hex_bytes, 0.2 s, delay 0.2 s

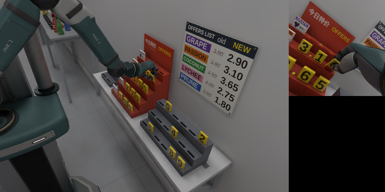R 49 480 816, 38 85 38, 74 -52 43, 4, tips 15 35 124, 24 54 125, 6 55 125. Base. Camera 688, 1 60 80, 100 -2 0

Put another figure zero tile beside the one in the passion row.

7E181980A8E27F3824FFF800800800800800800800800800800800800
